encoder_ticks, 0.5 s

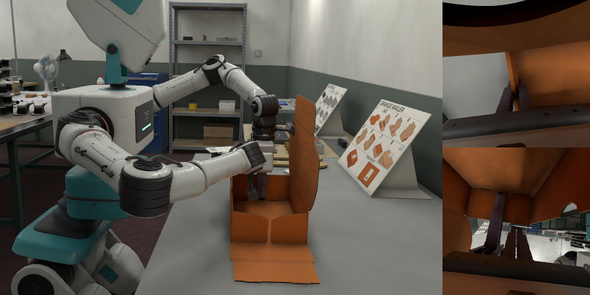R joints 79 50 -83 108 -40 40 -63, 426 17 106, -4 94 -34, -100 -4 0, 4. L joints 118 5 -120 79 -58 76 -115, 479 27 29, 0 9 -100, 4 -99 -9, 13. Torso joints 209. Base. Camera 418 -1122 421, -5 97 -22, 100 6 2
2947,2622,1100,3280,1592,2503,1327,4,3388,2101,686,2952,1383,2918,739,13,209,0,0,2048

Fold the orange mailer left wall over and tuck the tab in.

2909,2623,1100,3270,1587,2496,1293,7,3373,2076,675,2930,1381,2929,738,9,208,0,0,2048
